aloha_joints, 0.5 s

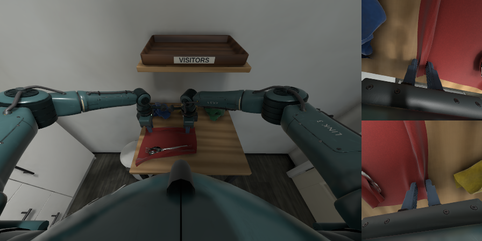R joints 80 11 -105 68 -94 71 -31, 514 -36 17, 0 0 -100, 100 0 0, 20. L joints 81 30 -106 78 87 -68 -40, 518 164 19, 0 -1 -100, -100 -1 0, 21. Torso joints 371. Base. Head 0 48. Camera 108 0 537, 67 0 -74, 0 -100 0
[1.417, 0.522, -1.850, 1.366, 1.514, -1.194, -0.693, 0.19, 1.389, 0.190, -1.825, 1.189, -1.636, 1.238, -0.533, 0.18, 0.371, 0.000, 0.000, 0.000, 0.001, 0.837]

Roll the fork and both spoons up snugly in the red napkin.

[1.492, 0.599, -1.857, 1.526, 1.526, -1.235, -0.622, 0.30, 1.446, 0.248, -1.813, 1.333, -1.629, 1.278, -0.458, 0.30, 0.371, 0.000, 0.000, 0.000, 0.003, 0.836]
